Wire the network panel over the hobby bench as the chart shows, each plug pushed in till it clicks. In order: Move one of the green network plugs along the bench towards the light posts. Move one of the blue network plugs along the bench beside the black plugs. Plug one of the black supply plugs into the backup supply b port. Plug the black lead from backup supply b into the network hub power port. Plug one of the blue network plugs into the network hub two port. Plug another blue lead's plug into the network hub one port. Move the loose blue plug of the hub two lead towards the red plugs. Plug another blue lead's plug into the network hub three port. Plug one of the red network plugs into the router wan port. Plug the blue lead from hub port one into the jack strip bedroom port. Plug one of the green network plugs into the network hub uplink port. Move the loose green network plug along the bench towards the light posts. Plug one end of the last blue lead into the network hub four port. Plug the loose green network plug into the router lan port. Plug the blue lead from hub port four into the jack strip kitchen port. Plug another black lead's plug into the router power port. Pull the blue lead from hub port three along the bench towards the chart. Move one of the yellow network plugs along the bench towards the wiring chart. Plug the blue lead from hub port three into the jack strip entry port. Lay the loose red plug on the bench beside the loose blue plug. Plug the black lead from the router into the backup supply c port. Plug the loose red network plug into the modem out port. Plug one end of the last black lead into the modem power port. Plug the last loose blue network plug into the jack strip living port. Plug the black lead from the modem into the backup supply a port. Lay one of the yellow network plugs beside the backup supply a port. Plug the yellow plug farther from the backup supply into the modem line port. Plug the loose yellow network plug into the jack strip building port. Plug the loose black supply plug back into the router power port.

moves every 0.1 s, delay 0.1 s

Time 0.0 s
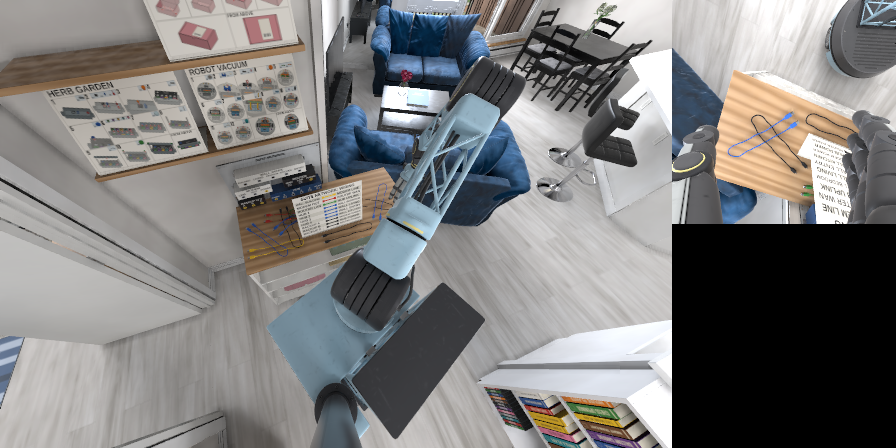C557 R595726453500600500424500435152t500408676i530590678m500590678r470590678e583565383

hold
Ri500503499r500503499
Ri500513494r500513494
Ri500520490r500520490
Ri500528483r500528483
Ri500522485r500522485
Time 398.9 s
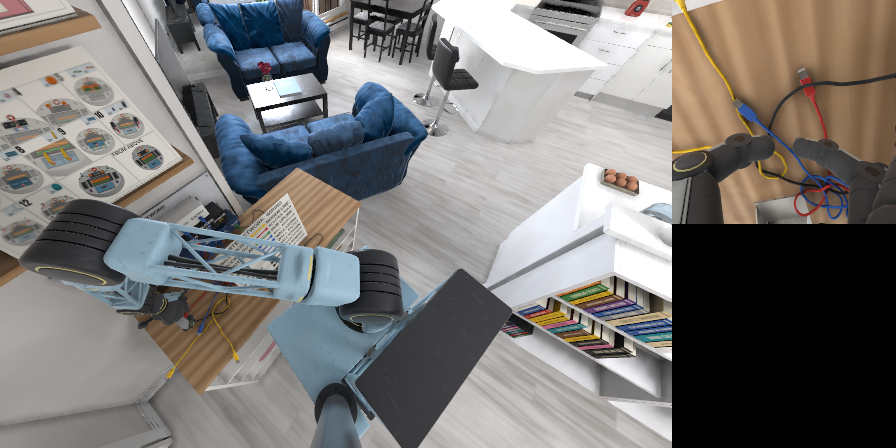C557 R341750305503600508443495582018t500478657i530625657m500520660r470618663e400583294

R477512504505506501500r500503497e492525482
R485509502503503501500
R492505502502502501500r500505496
R497503501
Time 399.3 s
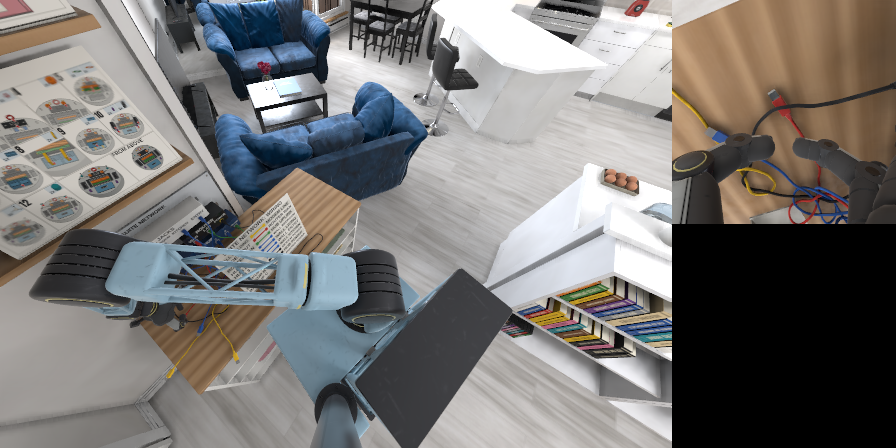C557 R334754306503599512449491585018t500478657i530625657m500520660r470616664e398591289

hold
Rr500505496
Rr500505496
R500500501t500498500m500502500
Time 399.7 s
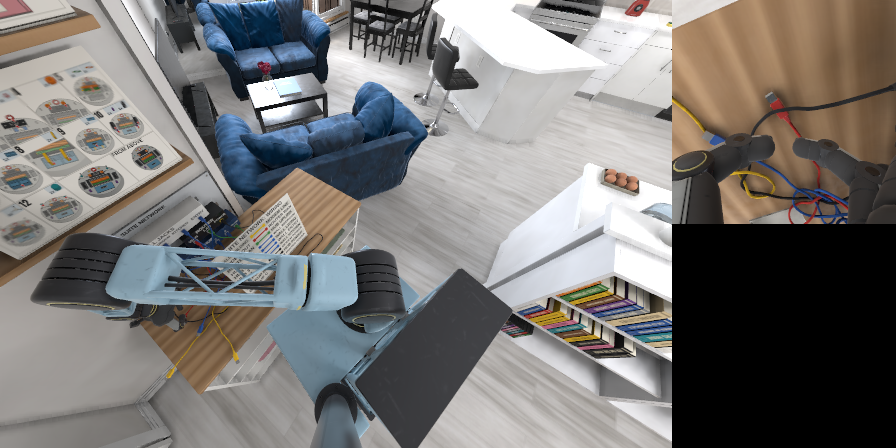C557 R334754306503599513449490585018t500478657i530625657m500520660r470623659e398591289

R500501502498498503500t500496500m500504500
R501503504496496506500m500504500r500502498
R501505507494495510500
R501507509492493513500
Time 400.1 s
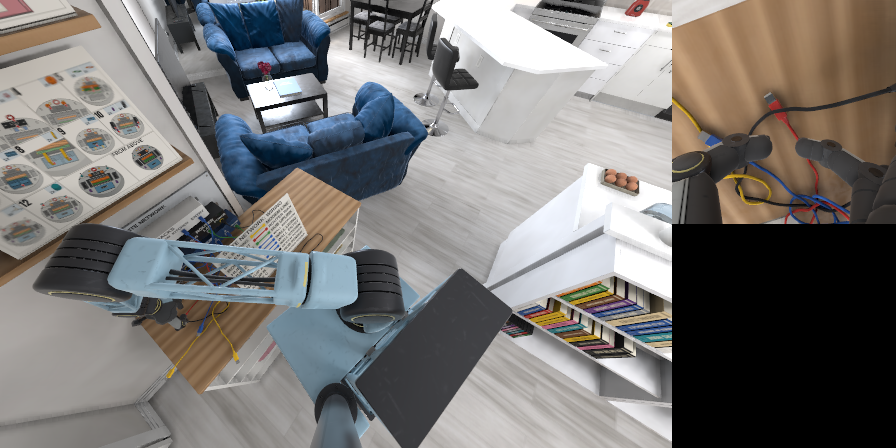C557 R333756308494599508445490583026t500474658i530625657m500523660r470623659e399589295

R501508509491492514500
R501509509490493514500
R501512508490494512500
R500515507492494510500
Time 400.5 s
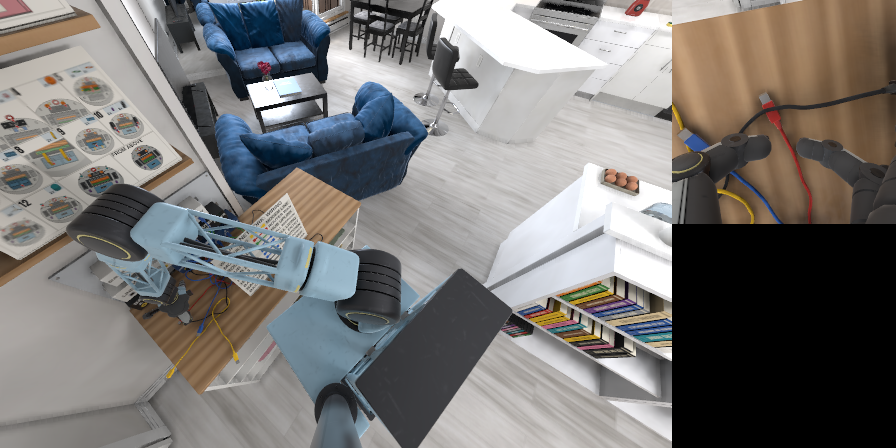C557 R333760311475597494438489578026t500474658i530625657m500524660r470623659e401590319

R499516501495497507500
R497515494497499503500
R496510487
R495505487
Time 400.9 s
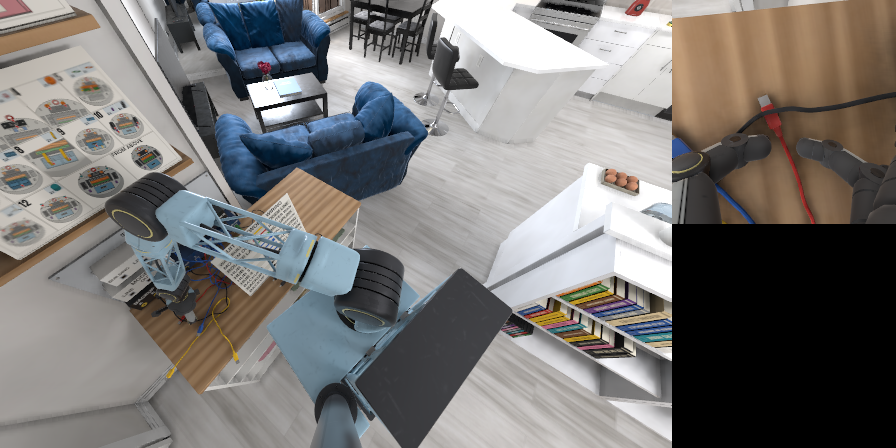C557 R332766309470595488437489577026t500474658i530625657m500524660r470623659e402596327

R496501490
R498500494
R499500497t500499501
R500500499
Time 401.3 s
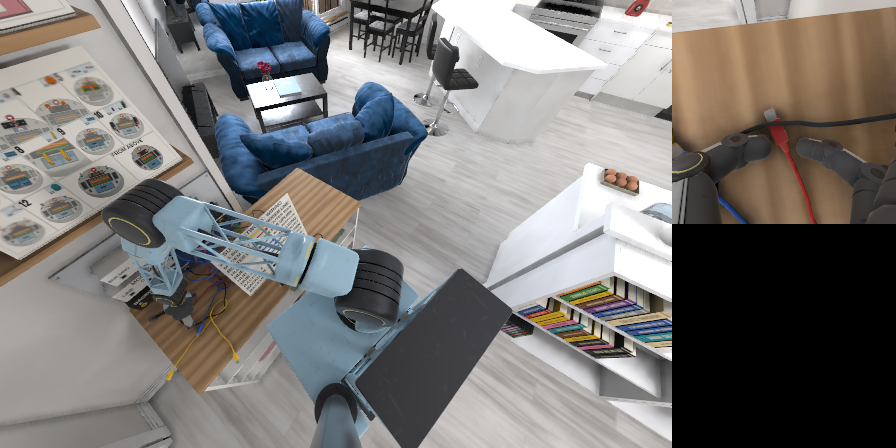C557 R330766306470595488437489577026t500474657i530625657m500524660r470623659e401597324

hold
hold
R499501498500503500500t500502500m500498500r500502498
R499501497500505500500t500505500m500495500
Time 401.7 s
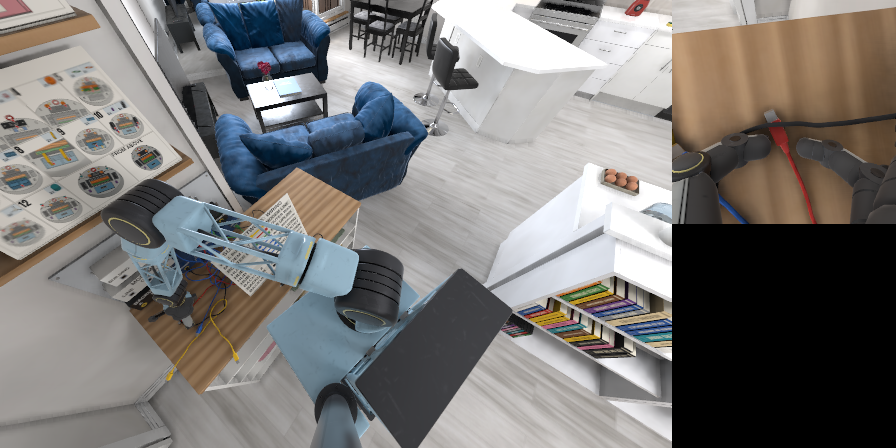C557 R330766305470595488438489578026t500474658i530625657m500524660r470623659e401597323

hold
R500500499t500504500m500495500
R500500500t500503500m500495500
Rt500503500m500495500
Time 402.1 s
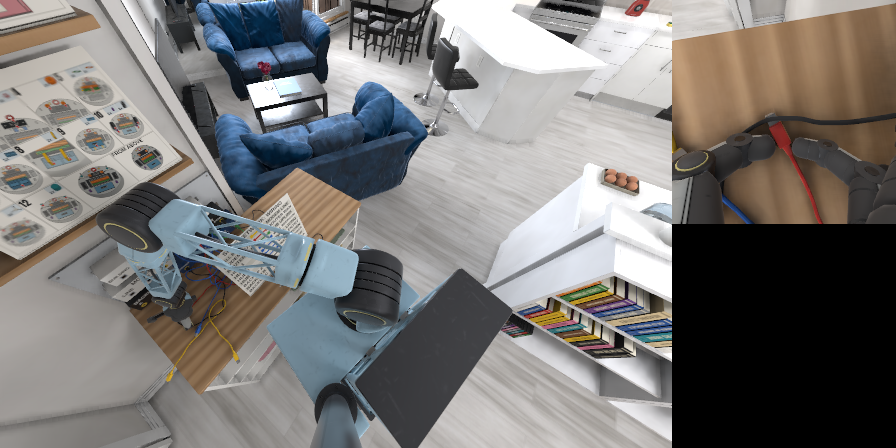C557 R330767305469595489440489579015t500479658i530625657m500518660r470622659e400597321

Rt500499500m500499500
Rt500502499i500498502m500495498r500501499
Rt500505497i500495504m500490495r500497502
Rt500504498i500493506m500492496r500493506
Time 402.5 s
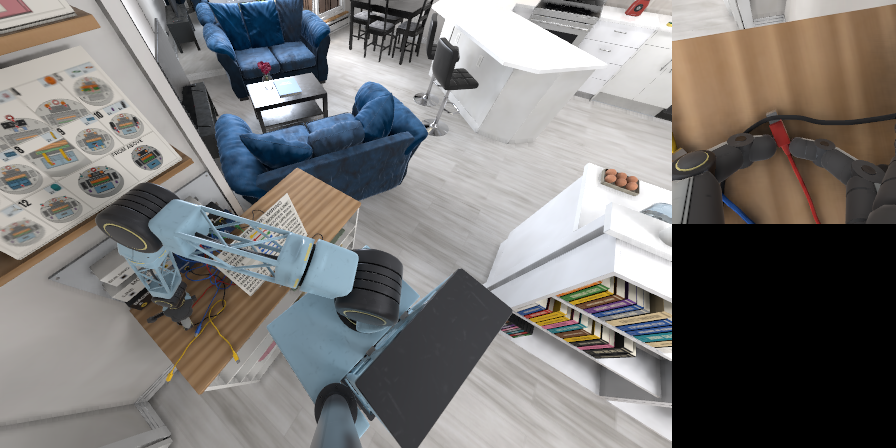C557 R330767305469595489440489579011t500480658i530623658m500514659r470620661e400597321

Ri500492506m500495498r500492506
R500498501i500492506m500495498r500494504
Ri500492506r500495503
R500499500t500505498i500492505m500493497r500493505
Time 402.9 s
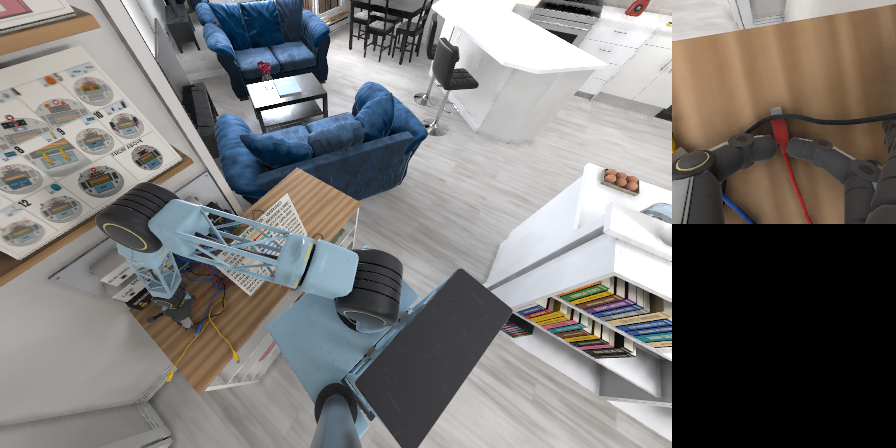C557 R330766305469595489440489579009t500481657i530613665m500513659r470611668e400596321

Ri500492505r500492505
Rt500506498i500492505m500492496r500493504
Ri500492504m500491496r500497502
Rt500507497i500492504m500490495r500495503
